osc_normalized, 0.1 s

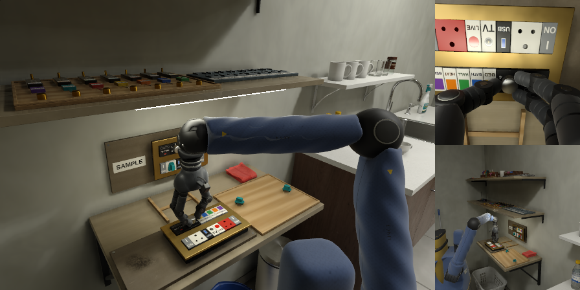R 485 182 72, 1 0 -100, -42 91 0, 16, tips 0 -20 176, 15 19 178, -15 18 178. Base. Camera -209 233 602, 91 -17 -38, -17 -98 2

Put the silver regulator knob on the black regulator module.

[0.000, 0.000, 0.000, 0.000, 0.000, 0.000, 0.98, 0.000, -0.010, 0.002, 0.000, 0.000, 0.000, 0.000, 0.007, 0.003, 0.000, 0.000, 0.000]
